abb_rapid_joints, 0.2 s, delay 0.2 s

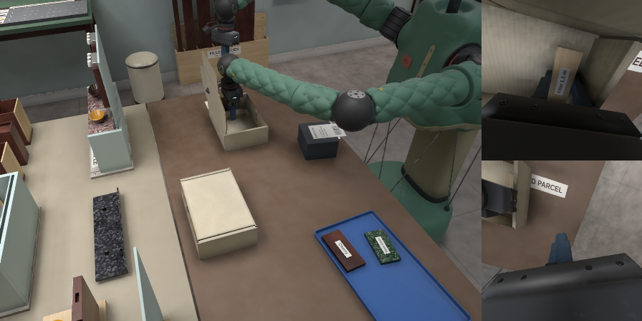R joints 120 46 -116 94 110 -78 11, 847 -284 162, 8 9 -99, 51 -86 -3, 0. L joints 93 13 -94 76 93 -87 65, 874 -107 18, 0 0 -100, 2 -100 0, 37. Torso joints 454. Base. Camera 1163 1108 845, -19 -73 -65, -96 28 -2
T_ROB_R: MoveAbsJ [120.0,46.0,-116.3,93.9,110.1,-77.8,11.3], vmax, fine, tool0;
T_ROB_R: g_MoveTo 0.0;
T_ROB_L: MoveAbsJ [93.3,12.7,-93.7,76.3,93.2,-87.4,64.5], vmax, fine, tool0;
T_ROB_L: g_MoveTo 36.8;
Set_torso [454.0];
Set_base [0.0,0.0,0.0];

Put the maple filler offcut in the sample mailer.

T_ROB_R: MoveAbsJ [119.9,45.9,-116.3,93.8,110.2,-77.8,11.3], vmax, fine, tool0;
T_ROB_L: MoveAbsJ [93.1,12.8,-93.7,76.2,93.1,-87.3,64.3], vmax, fine, tool0;
T_ROB_L: g_MoveTo 46.8;
